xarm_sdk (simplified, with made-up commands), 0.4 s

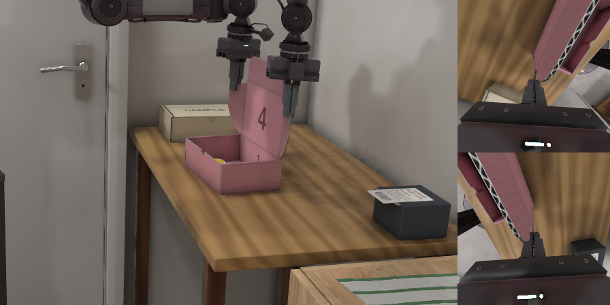R 559 -162 197, -5 -4 -100, 92 -40 -3, 2. L 598 124 197, -3 1 -100, -98 -18 3, 2. Base. Camera -451 -1490 581, 52 81 -28, 85 -53 6
right.set_servo_cartesian([559.0, -161.9, 196.5, -178.2, 3.4, 66.4])
right.set_gripper_position(14)
left.set_servo_cartesian([598.0, 123.5, 196.7, 178.2, 0.9, -79.5])
left.set_gripper_position(14)
base.move(0.0, 0.0, 0.0)

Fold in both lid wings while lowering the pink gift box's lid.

right.set_servo_cartesian([549.1, -155.5, 196.6, -178.2, 3.8, 50.9])
right.set_gripper_position(3)
left.set_servo_cartesian([586.6, 119.6, 197.4, 178.4, 1.3, -63.1])
left.set_gripper_position(2)
base.move(0.0, 0.2, 0.0)
